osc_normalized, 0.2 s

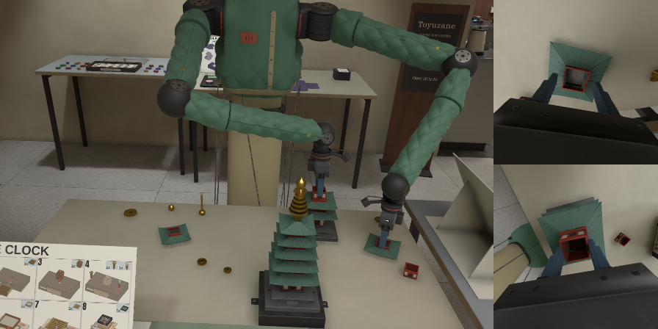R 532 235 172, 4 4 -100, 100 -3 4, 45. L 633 462 42, 0 0 -100, -91 42 0, 67. Base. Camera 1816 -12 889, -90 -1 -44, -2 100 3

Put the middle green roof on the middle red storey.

[0.007, 0.005, -0.011, -0.044, 0.052, -0.001, 0.37, -0.001, 0.002, -0.035, 0.000, 0.000, 0.000, -0.22, 0.000, 0.000, 0.000]
